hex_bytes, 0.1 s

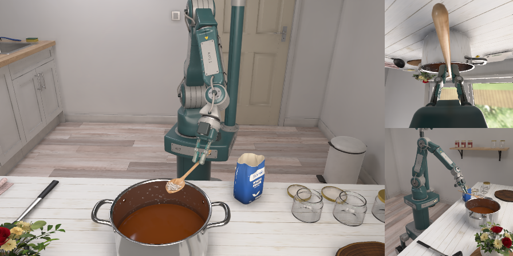R 25 474 795, -28 77 -58, 90 0 -43, 9. Base. Camera 647, 0 42 91, 100 -1 0

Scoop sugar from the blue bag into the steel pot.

7747AC8607F183680BFFF800800800
